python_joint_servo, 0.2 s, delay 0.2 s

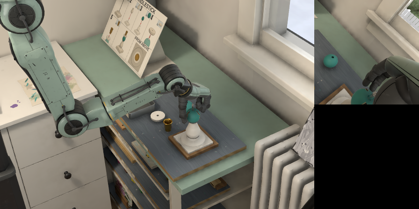R joints 11 5 102 17 -74 -27, 597 -22 166, 0 0 -100, 96 29 0, 68, tips 19 12 149, 31 100 150, 8 100 150, -13 49 80. Torso joints 839. Camera -182 -1265 1356, 36 70 -62, 87 -49 -5
arm.servo_j([0.185, 0.091, 1.777, 0.291, -1.290, -0.472])
arm.gripper.move(0.068)
arm.move_thumb(0.019, 0.012, 0.149)
arm.move_index(0.031, 0.100, 0.150)
arm.move_middle(0.008, 0.100, 0.150)
arm.move_ring(-0.013, 0.049, 0.080)
torso.move(0.839)

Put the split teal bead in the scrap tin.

arm.gripper.move(0.047)
arm.move_thumb(0.019, 0.025, 0.149)
arm.move_index(0.031, 0.088, 0.150)
arm.move_middle(0.008, 0.087, 0.150)
